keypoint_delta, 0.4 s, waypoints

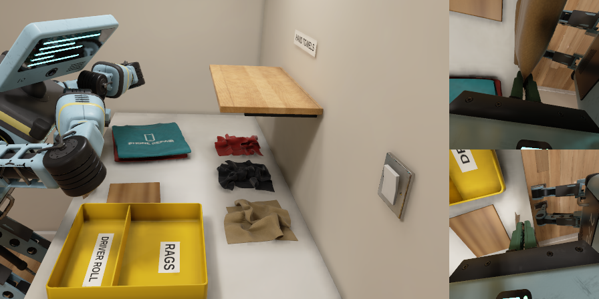R -390 540 1030, -10 99 -1, -99 -10 -11, 4. L -414 546 1252, -9 100 0, -99 -9 -11, 7. Base. Camera 661, 2 40 92, 100 -5 0

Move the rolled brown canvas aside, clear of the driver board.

R490514498474499498483496499 L490512499482496500473499498 B500500500
